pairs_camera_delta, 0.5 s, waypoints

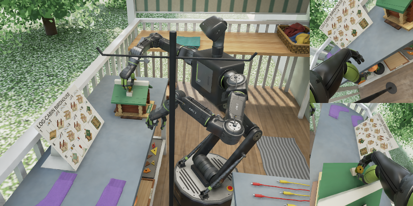R -159 -97 1574, 4 86 51, -68 40 -61, 18, tips 14 31 124, 24 65 125, 6 63 124, -10 43 56, -22 42 51. L 11 127 1334, 2 87 50, 99 7 -15, 37, tips 15 -21 124, 24 -73 125, 7 -73 125, -10 -40 66, -21 -39 60. Base. Camera 942, -3 -85 -53

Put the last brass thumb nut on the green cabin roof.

R: position x=+4 y=+3 z=+3 rotation rx=+2.5 ry=+48.8 rz=+29.0 grip=-14 thumb thumb_x=+4 thumb_y=+17 thumb_z=-6 index index_x=-2 index_y=-12 index_z=-3 middle middle_x=+0 middle_y=-7 middle_z=-3 ring ring_x=+0 ring_y=+0 ring_z=+0 little little_x=+1 little_y=-1 little_z=+1 | L: position x=+0 y=+0 z=+0 rotation rx=+0.0 ry=+0.0 rz=+0.0 grip=-1 thumb thumb_x=+0 thumb_y=+0 thumb_z=+0 index index_x=+0 index_y=+0 index_z=+0 ring ring_x=+0 ring_y=+0 ring_z=-1 little little_x=+0 little_y=+0 little_z=+0 | base forward=+0 left=+0 turn_left=+0.0
